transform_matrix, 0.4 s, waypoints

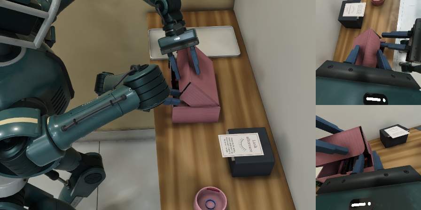R 455 -9 110, 95 -21 -24, -22 -98 -2, 25. L 501 41 154, 17 -63 -76, -93 14 -33, 50. Base. Camera 239 -797 1007, 13 65 -75, 98 -20 0
right matrix: 0.234 -0.218 0.948 0.455 -0.076 -0.976 -0.205 -0.009 0.969 -0.024 -0.245 0.110; gripper: 0.025
left matrix: -0.314 -0.935 0.167 0.501 -0.761 0.143 -0.633 0.041 0.568 -0.326 -0.756 0.154; gripper: 0.050
base: 0.000 0.000 0.000

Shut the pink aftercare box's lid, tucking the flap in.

right matrix: 0.258 -0.153 0.954 0.430 0.067 -0.982 -0.175 -0.017 0.964 0.110 -0.243 0.121; gripper: 0.024
left matrix: -0.283 -0.953 0.111 0.502 -0.775 0.160 -0.612 0.044 0.565 -0.259 -0.783 0.149; gripper: 0.047
